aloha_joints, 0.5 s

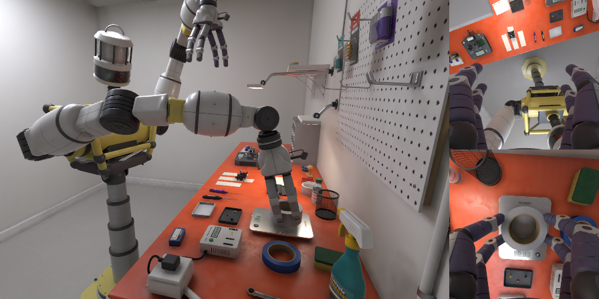R joints 109 -1 -124 40 124 -69 107, 1008 -60 929, 26 8 -96, 29 -96 0, 92, tips 30 -59 234, 29 59 234, -29 59 234, -29 -59 234. L joints 164 11 -133 59 -21 115 -59, 535 200 1499, 0 0 -100, -7 -100 0, 202, tips 29 117 235, 29 -117 234, -29 -117 234, -29 117 234. Torso joints 509. Camera 1146 -841 1333, -44 87 -24, 89 45 0
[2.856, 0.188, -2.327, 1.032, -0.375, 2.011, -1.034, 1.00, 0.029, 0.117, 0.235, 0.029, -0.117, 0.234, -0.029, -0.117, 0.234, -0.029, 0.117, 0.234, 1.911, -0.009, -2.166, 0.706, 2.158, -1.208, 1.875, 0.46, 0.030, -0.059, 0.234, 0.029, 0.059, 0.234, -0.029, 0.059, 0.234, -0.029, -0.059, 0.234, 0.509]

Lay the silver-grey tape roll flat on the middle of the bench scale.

[2.857, 0.189, -2.327, 1.033, -0.375, 2.011, -1.033, 1.00, 0.029, 0.117, 0.235, 0.029, -0.117, 0.234, -0.029, -0.117, 0.234, -0.029, 0.117, 0.234, 1.906, -0.008, -2.166, 0.711, 2.152, -1.202, 1.888, 0.38, 0.030, -0.042, 0.231, 0.029, 0.034, 0.230, -0.029, 0.033, 0.230, -0.029, -0.033, 0.229, 0.509]
